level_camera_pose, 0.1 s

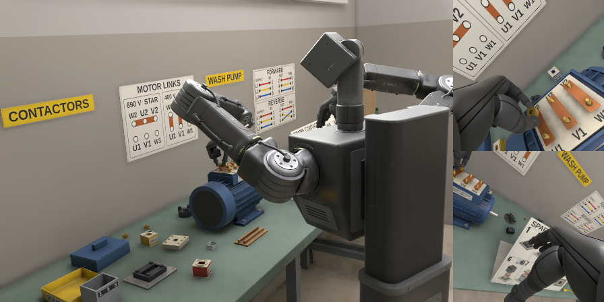R 327 297 1490, 0 100 0, -55 0 84, 81, tips 13 -10 103, 18 89 104, 3 90 105, -11 90 102, -24 88 86. L -47 399 1480, 1 100 0, 81 -1 -59, 5, tips 12 -28 104, 14 -53 105, 6 -38 53, -9 -36 47, -18 -35 43. Base. Camera 599, -2 23 97, 100 7 0
R582574622500600500445500584081t500500500i500500500m500500500r500500500l500500500 L488600620501600500581499441005t500500500i500500500m500500500r500500500l500500500 B500500500

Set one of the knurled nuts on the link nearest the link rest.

L489600620500600500591500459000t503488497i501512496r500501500
